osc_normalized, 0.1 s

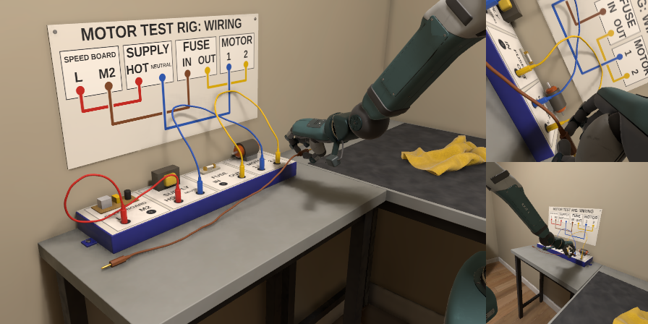R 529 -252 89, 32 -45 -83, 90 -12 41, 1, tips 18 35 106, 19 57 107, 7 45 63. Base. Camera 143 715 459, 46 -82 -35, -87 -49 0

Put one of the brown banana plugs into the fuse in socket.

[0.014, 0.030, 0.076, 0.068, -0.122, -0.039, 1.00, 0.000, 0.000, 0.000, 0.000, 0.000, 0.000, 0.000, 0.000, 0.000, 0.000, 0.000, 0.000]
